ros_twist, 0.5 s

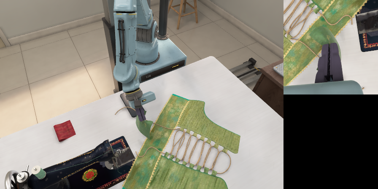R 497 -244 130, 63 0 -77, 0 -100 0, 1. Camera 932 -445 858, -58 27 -77, 45 89 -2

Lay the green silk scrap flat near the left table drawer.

twist: {linear: {x: 0.029, y: 0.090, z: 0.000}, angular: {x: 0.00, y: 0.00, z: 0.12}}
gripper: {position: 0.000}
